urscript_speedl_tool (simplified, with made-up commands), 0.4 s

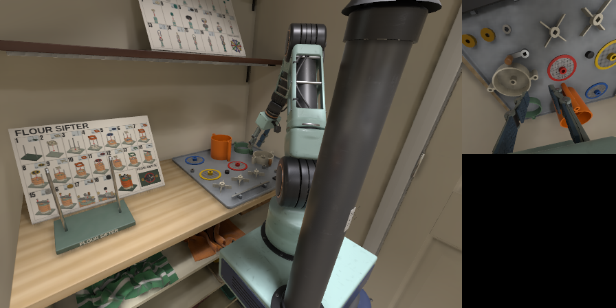R 145 383 1013, -27 91 32, -79 -1 -62, 50. Base. Camera 499, 2 40 92, 100 -6 0

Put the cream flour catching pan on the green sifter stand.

speedl(in_tool([0.010, -0.006, 0.043, 0.00, -0.01, 0.00]), a=5)
rq_move(162)
set_base([0.000, 0.000, 0.000])
